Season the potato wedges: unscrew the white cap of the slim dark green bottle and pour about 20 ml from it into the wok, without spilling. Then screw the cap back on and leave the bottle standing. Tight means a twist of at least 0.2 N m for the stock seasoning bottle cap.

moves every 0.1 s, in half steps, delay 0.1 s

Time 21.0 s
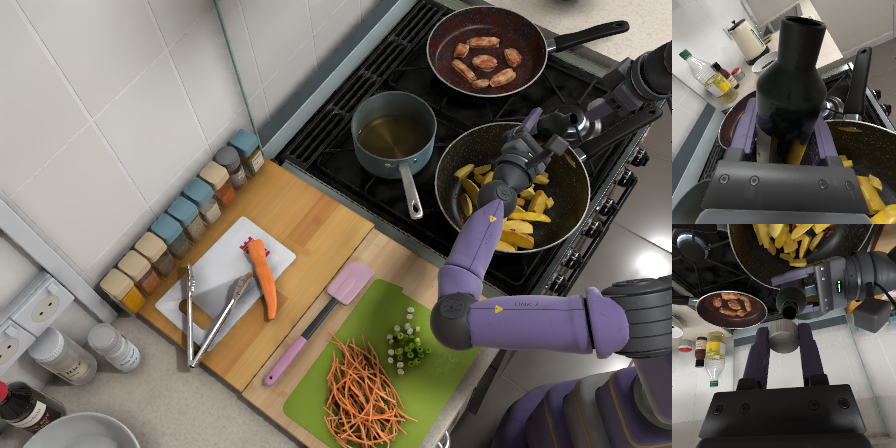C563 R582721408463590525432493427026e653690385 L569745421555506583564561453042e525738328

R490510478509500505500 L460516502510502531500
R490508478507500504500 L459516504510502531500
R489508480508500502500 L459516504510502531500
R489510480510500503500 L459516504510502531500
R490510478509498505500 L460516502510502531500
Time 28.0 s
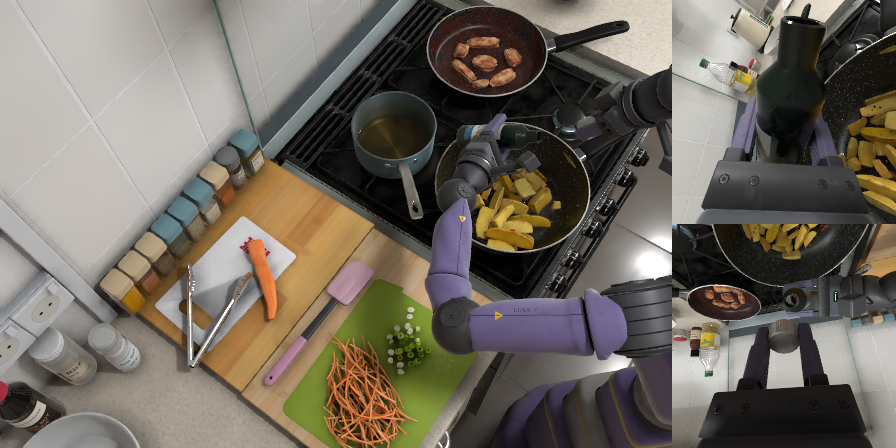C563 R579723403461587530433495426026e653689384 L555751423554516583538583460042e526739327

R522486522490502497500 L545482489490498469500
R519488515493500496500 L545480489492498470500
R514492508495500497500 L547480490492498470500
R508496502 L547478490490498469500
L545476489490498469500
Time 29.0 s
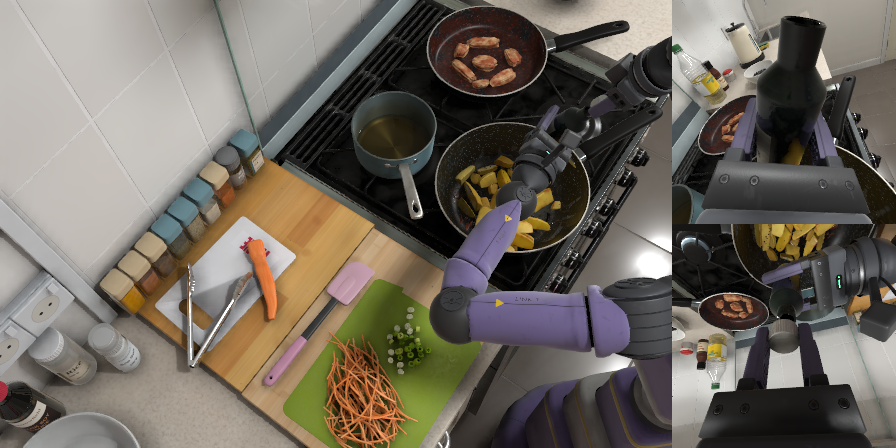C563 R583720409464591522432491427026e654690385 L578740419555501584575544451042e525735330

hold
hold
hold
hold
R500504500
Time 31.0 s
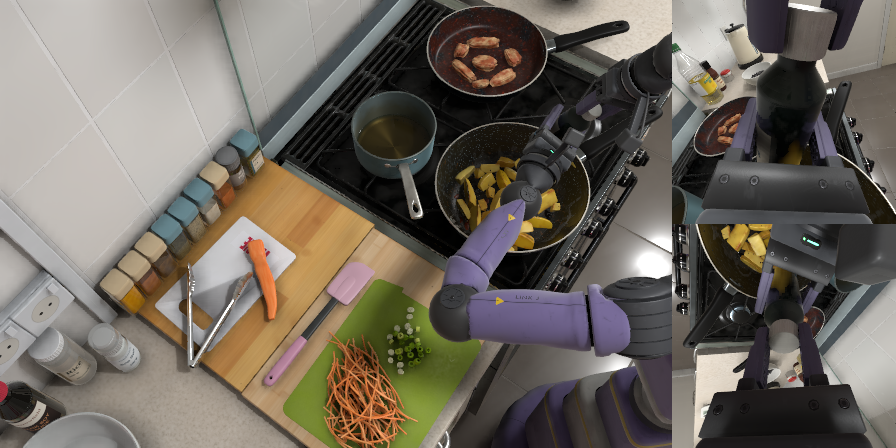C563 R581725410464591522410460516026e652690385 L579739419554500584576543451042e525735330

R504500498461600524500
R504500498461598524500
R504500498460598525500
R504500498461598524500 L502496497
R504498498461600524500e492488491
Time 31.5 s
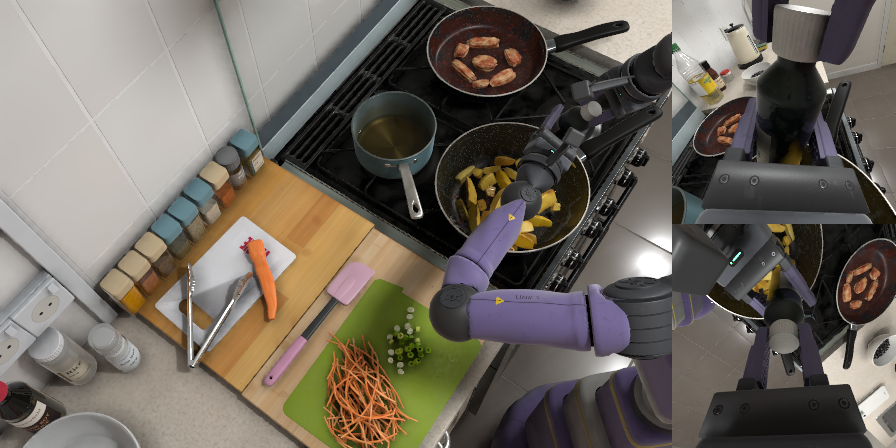C563 R581725410464591522475468591026e652688384 L579739419554501584576543451042e525735331

R504500498461600524500
R504500498461598524500
R504500498461600524500
R504500498461600524500
R504500498459600523500
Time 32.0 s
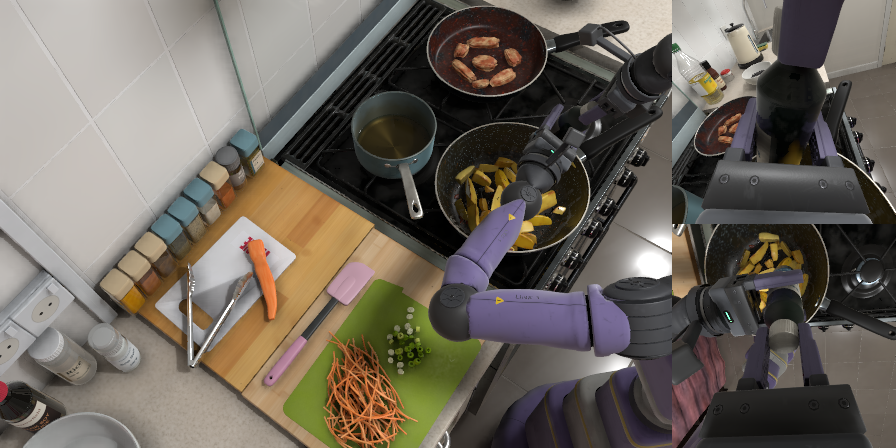C563 R581725411463590522565508576026e652685381 L579739419554501584576543451042e525735331

R502500497459600523500
R502500497462596522500e487486486
R505500496466586519500
R505500496471574518500
R504500498476562514500
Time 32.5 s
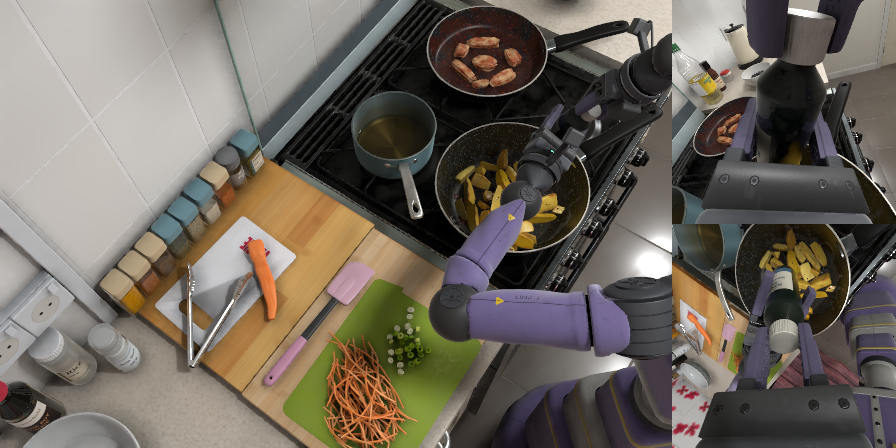C563 R581725410464591522591539489026e650680378 L579739419555500584576543450042e525735331

R504500498480550511500
R502500497485538510500
R502500497489528507500
R502500497490526506500
R504500498490526506500
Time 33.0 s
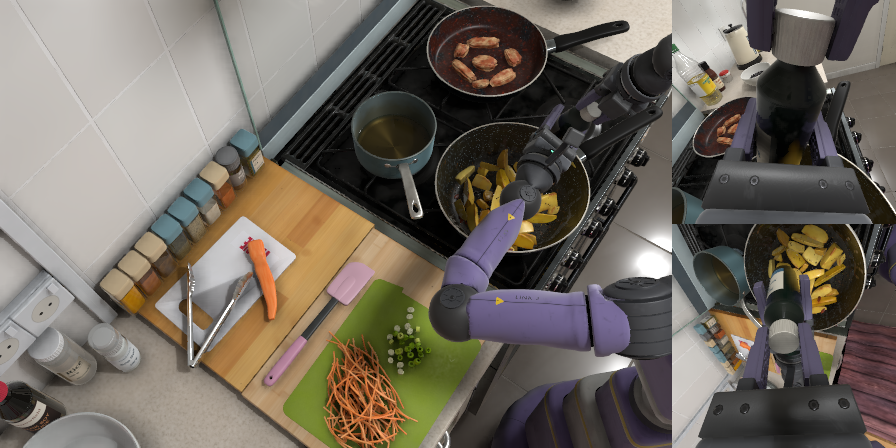C563 R581725410464591522572542445026e650679376 L579739419555501583575543450042e525735331

R504502498489526507500
R504500498489526507500
R504500498490526506500
R502500497489528507500
R502500497489530507500
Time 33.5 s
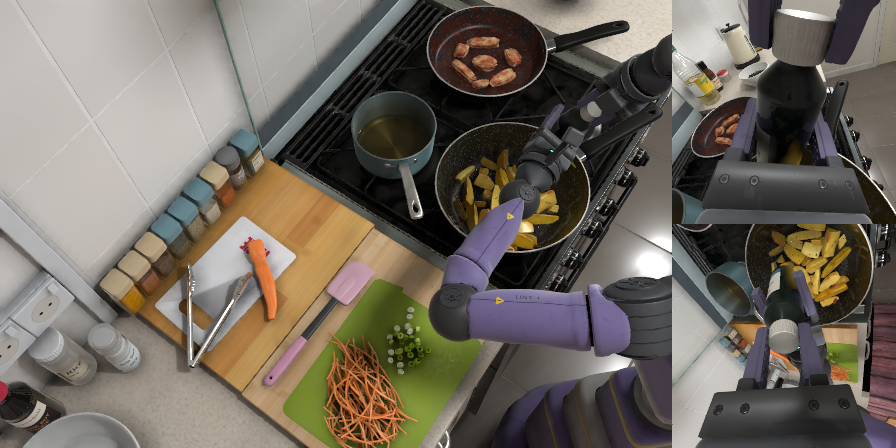C563 R581725411464591522556540427026e649678375 L579739419556501583575542449042e525735331

R504500498487528506500
R504500498489526507500
R504500498490526506500
R504500498490526506500 L504498498500498500490
R502500497490526506500 L502498497500498500490
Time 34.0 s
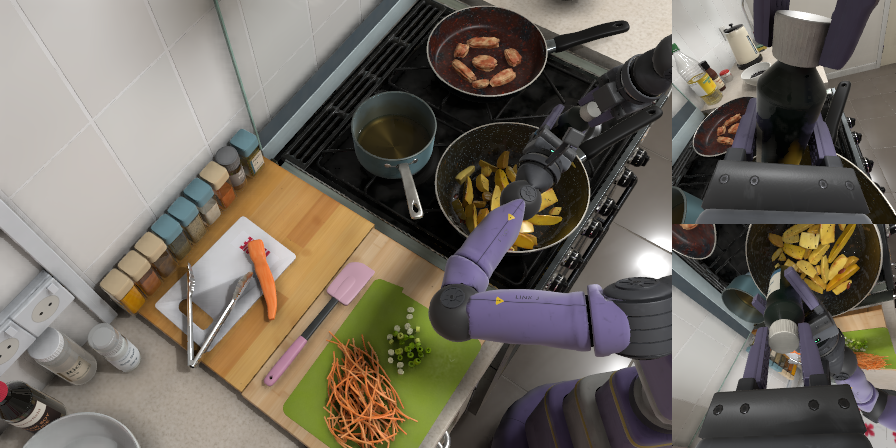C563 R581726411464590522533535412026e648677374 L579739419555501584576542450041e525735331

R502500497489528507500 L501496498502498501490
R503500499489528507500
hold
R504500498497508501500
L504496498503496499500
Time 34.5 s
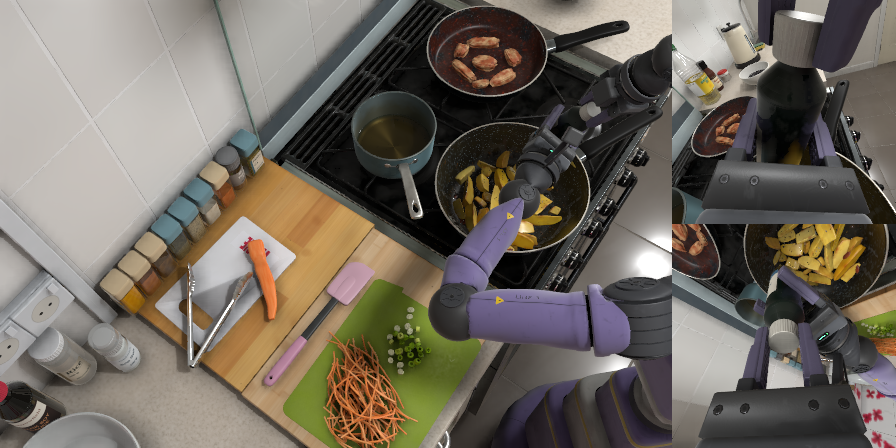C563 R581726411463590522515529405026e648676373 L579739419556502583575542449041e525734331

hold
hold
hold
L501498498
hold
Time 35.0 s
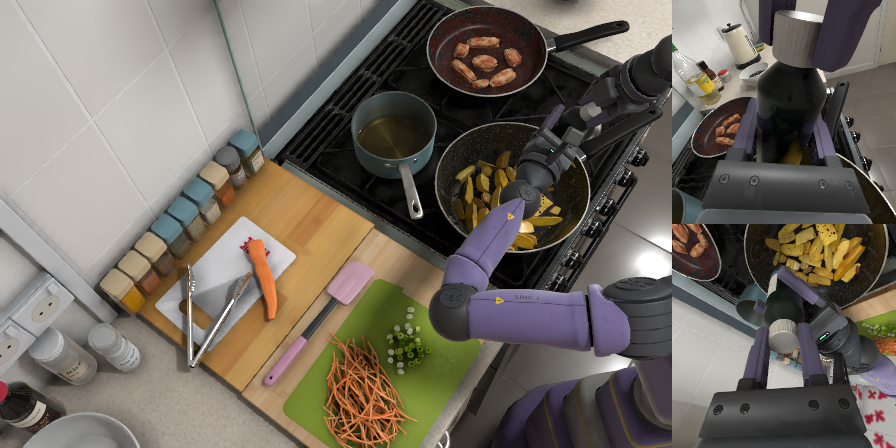C563 R581726410464591522514529405025e648676373 L579739419556501583575542449041e525735331

hold
hold
R504500498497504501525
hold
hold
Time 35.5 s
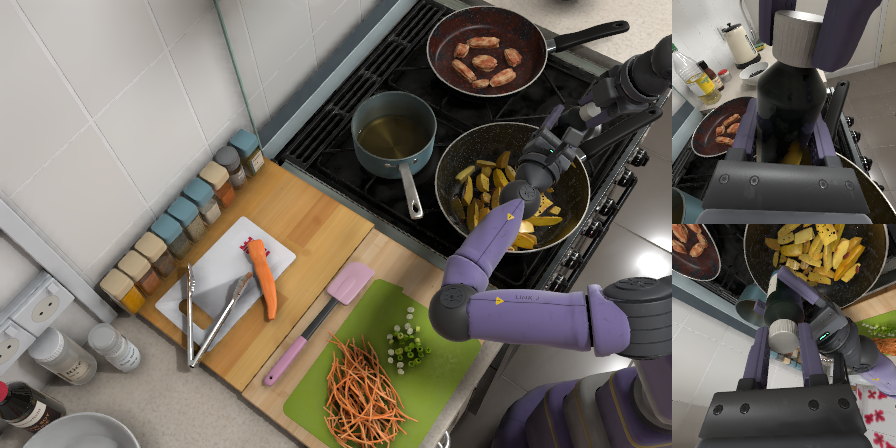C563 R581726410464591522514528405025e647676373 L579739419556501583575542449041e525735331

hold
hold
hold
R505494496
R511482493
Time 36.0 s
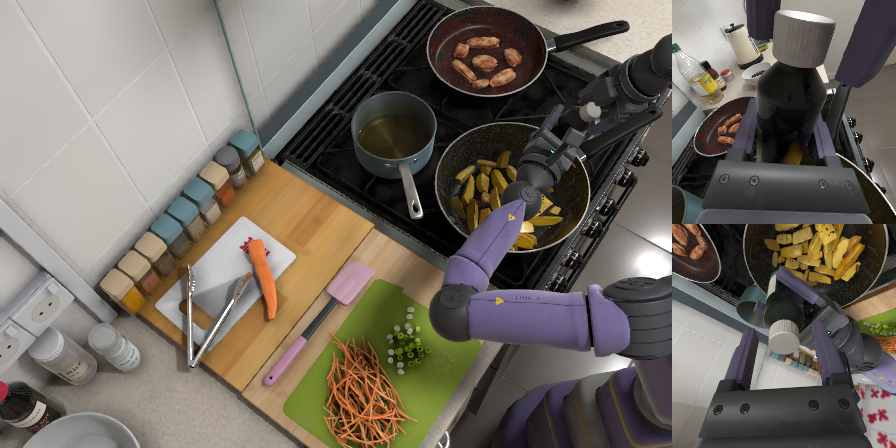C563 R581726411464591522513528405050e647676373 L579739419554500584576542451041e525735331

R519466488 L499496497
R532452481 L489496496499496497500
R546448476 L473496494499488495500
R557462473 L449494492498480487500
R562478473 L429494491498472483500
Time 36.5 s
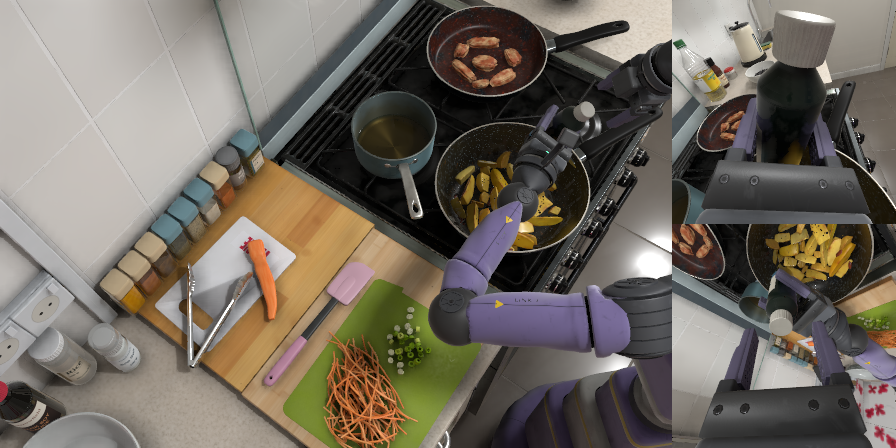C563 R587716407464591522512528405050e654671369 L575739419551500586579540453041e525735328

R549490480 L417494491497468482500
R533498487 L412494488497468482500e503506463
R517500494 L409496489498466480500
L409496486496464479500
L410494485497464482500
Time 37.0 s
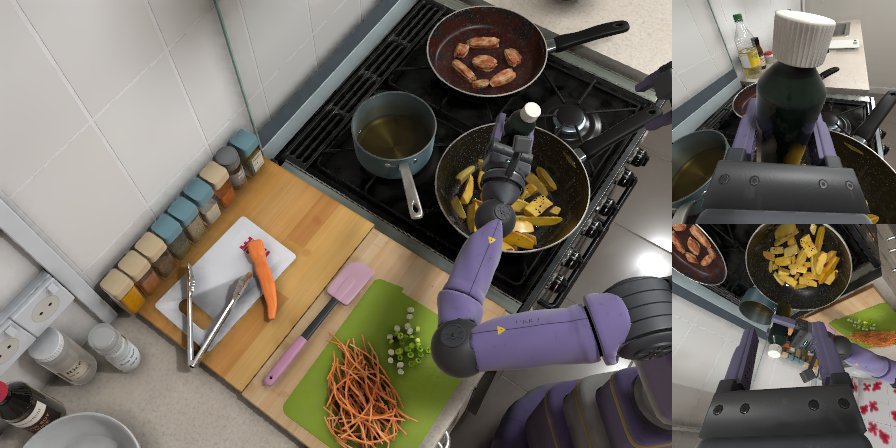C563 R597713403464591522513528405050e664668366 L553738417525496597594524477041e525736317

L408494484498464483500
L406496483498464483500
L406496478499464486500
L405498477500462488500
L406500475499460490500
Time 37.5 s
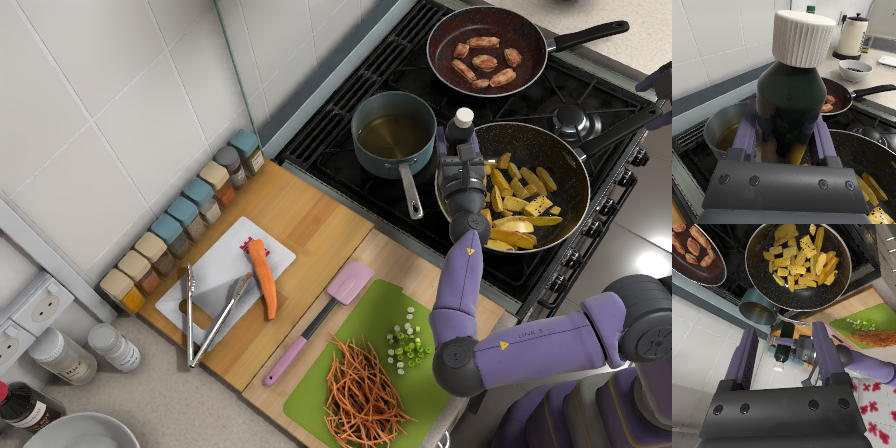C563 R597713403464591521513528405050e665668366 L527737414492497600599508508041e525734310

L405500473500460493500
L405500473500460493500
L404502470500460496500
L405504468501460498500
L406504466501460498500
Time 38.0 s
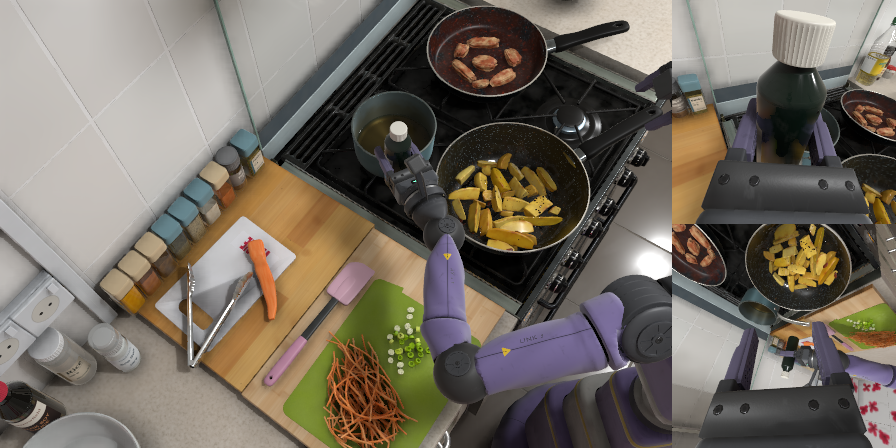C563 R597713403464591522513528405050e665668366 L500738408457500590590502543041e525734309

L409506466501460498500
L409510466500460500500
L407516465500460500500e494494531
L406524462500460500500e498512540
L413534463500462500500
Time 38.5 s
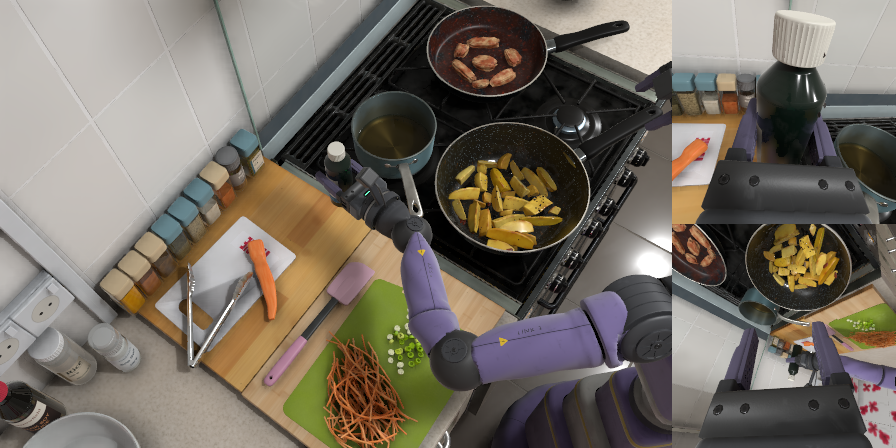C563 R597713403464591522513528405050e665668366 L474742400428499569569500572041e524733314

L431554472500470500500
L454568483500480500500
L479572492500490500500
L495566497
L503554499
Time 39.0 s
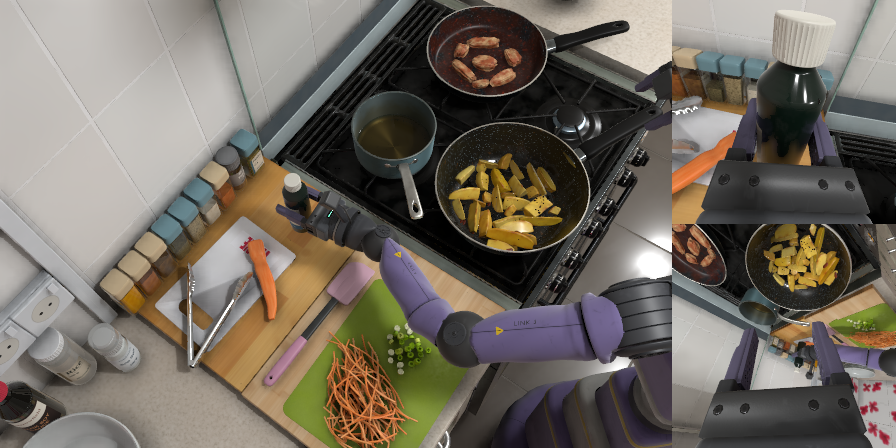C563 R597713403464591522513528405050e665668366 L456757395414499550550500586041e529746325

L504542500498500499500
L503526499
L504514498
hold
hold
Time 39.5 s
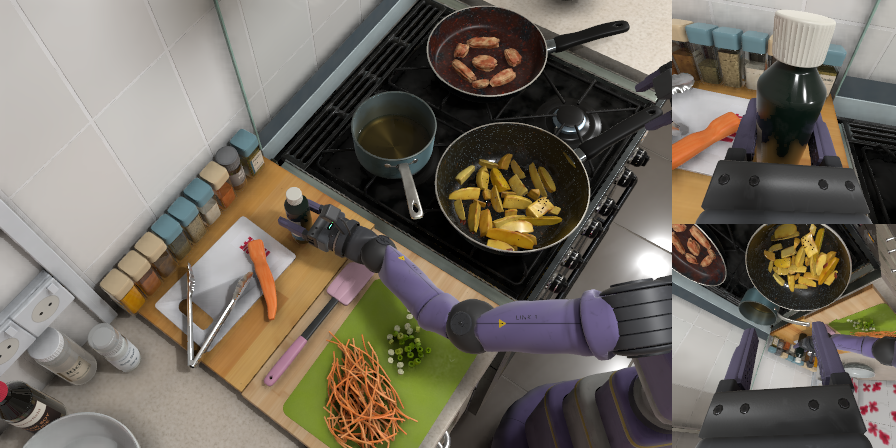C563 R597713403464591522513528405050e665668366 L455768396414500550550501586041e532751331

hold
hold
hold
L506492497
hold
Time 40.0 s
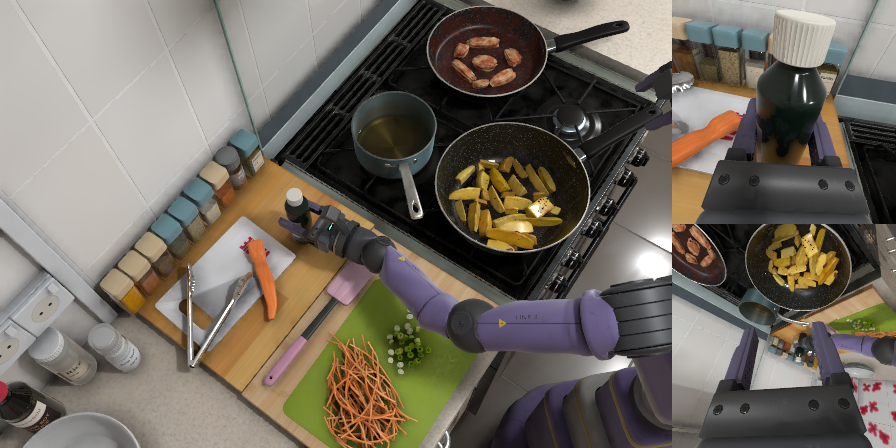C563 R597713403464591522513528405050e665668366 L455769396414500550550501586041e532751331

hold
hold
hold
L505496496500500500528
hold
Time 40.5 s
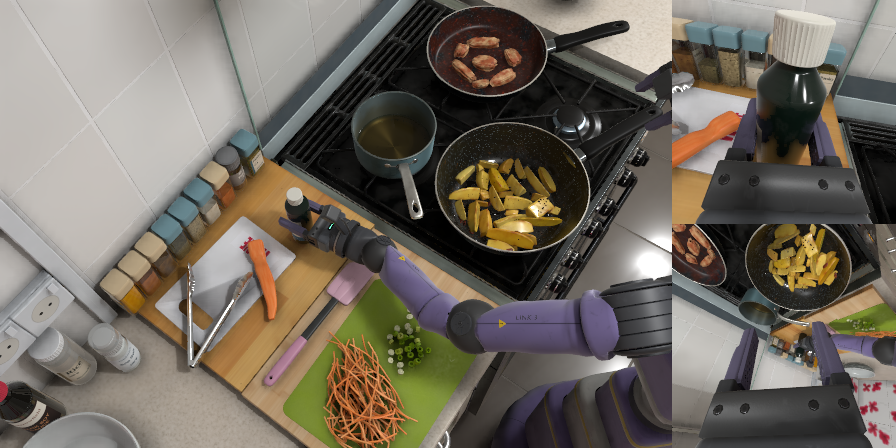C563 R597713403464591522513528405050e665668366 L455768396414500550550501586041e532751331

hold
hold
hold
hold
L514494492
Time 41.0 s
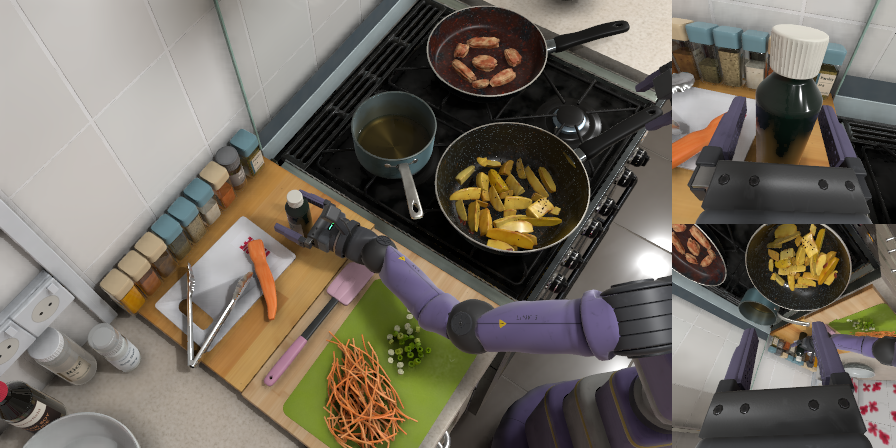C563 R597713403464591522513528405050e665668366 L455768395414500550550501586068e532751331

L531492483
L549488471
L565480459
L571468458
L565454464
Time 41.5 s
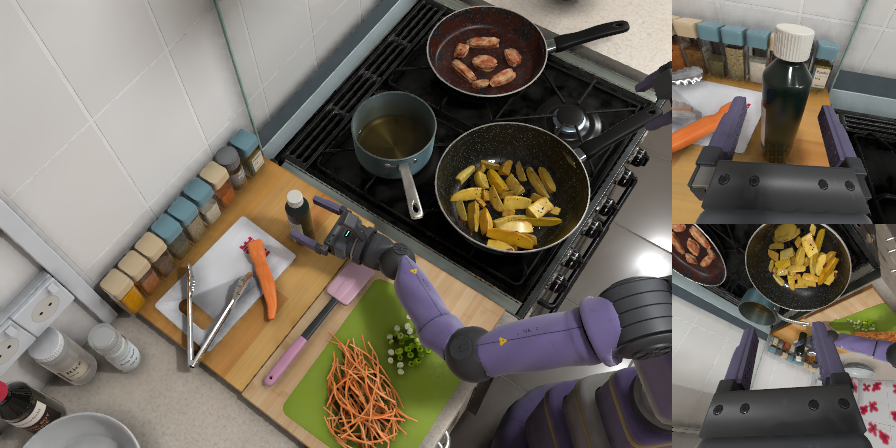C563 R597713403464591521513527405050e665668366 L465766390414500550550500586068e531750317

L550452473
L533464482
L518478489
L508488493
hold
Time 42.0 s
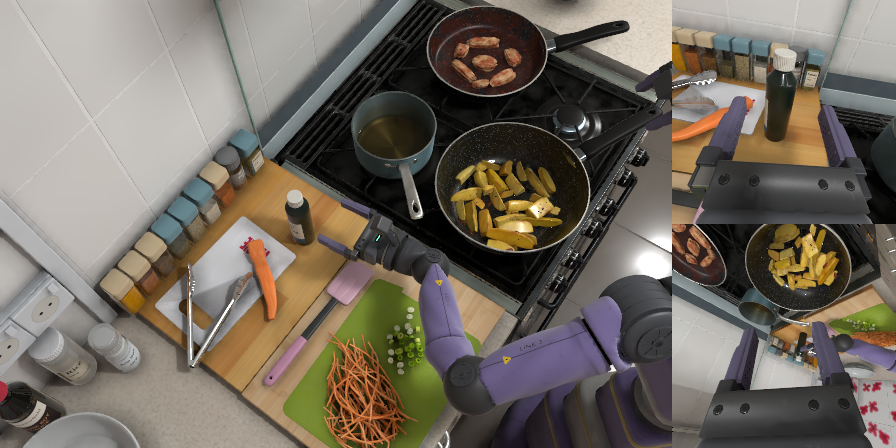C563 R597713403464591521513527405050e664668366 L476757384414500550550501586068e529742306

hold
hold
hold
L501498498
hold
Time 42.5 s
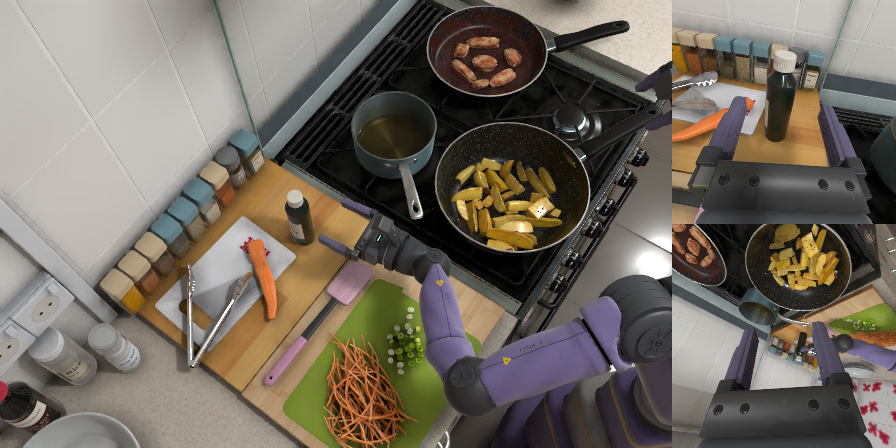C563 R597713403464591522513528405050e664668366 L476757383413500550550501587068e529742306

hold
hold
L504498498
hold
hold
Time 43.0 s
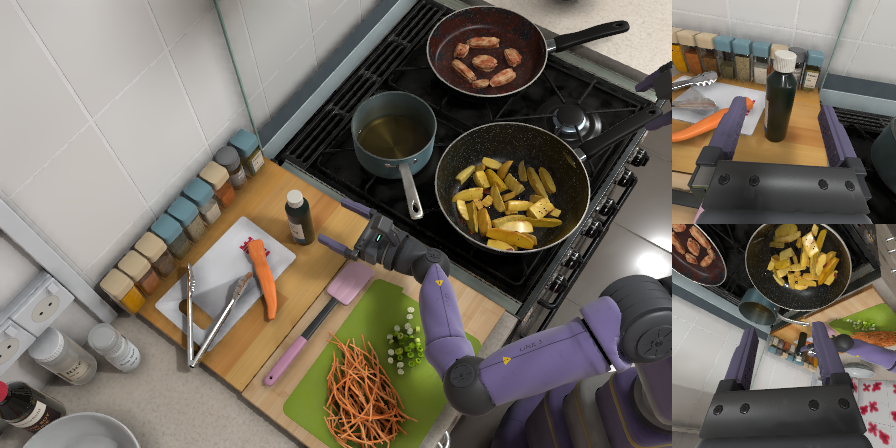C563 R597713403464591522513528405050e664668366 L476757384414500550550501586068e529743306

hold
hold
hold
hold
hold
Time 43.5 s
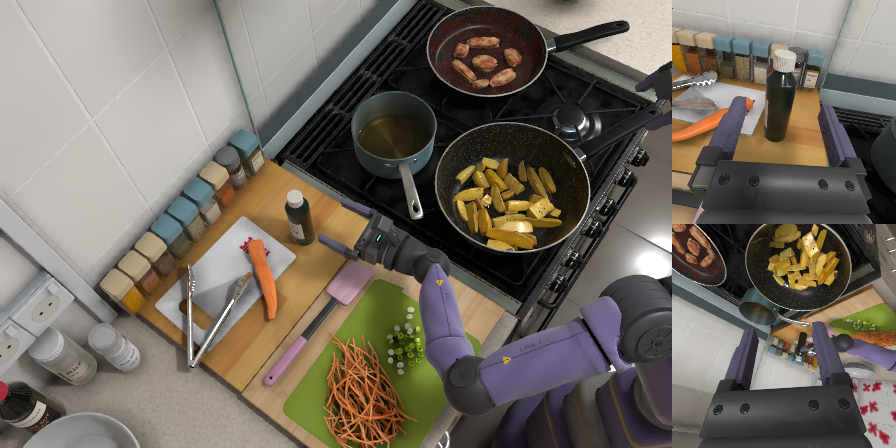C563 R597713403464591522513528405050e664668366 L476757384413500550550501587068e529743306

hold
hold
hold
hold
hold
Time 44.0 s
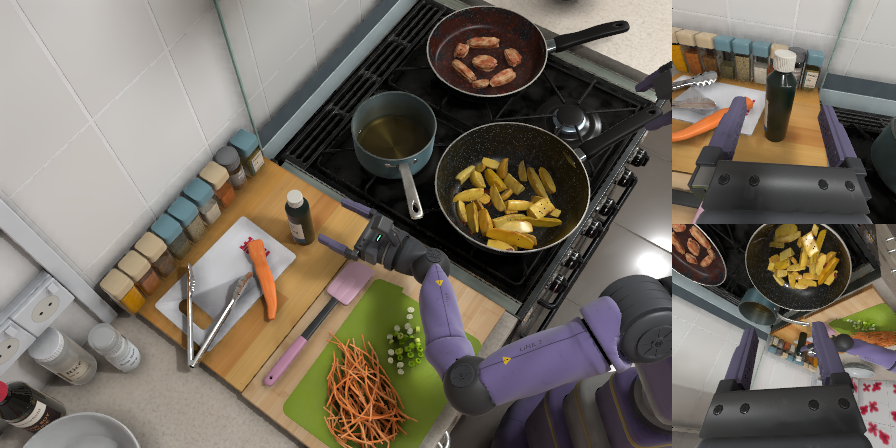C563 R597713403464591522513528405050e664668366 L476757384413500550550501587068e529743306

hold
hold
hold
hold
hold
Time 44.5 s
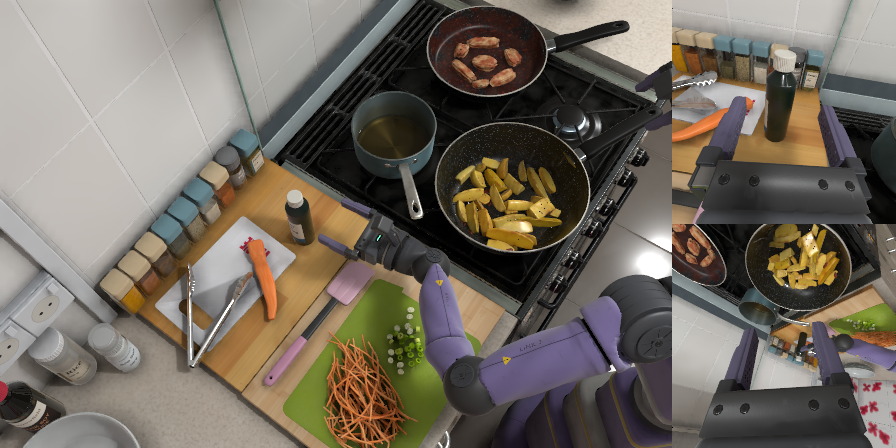C563 R597713403464591522513528405050e664668366 L476757384413500550550501587068e529743306

done
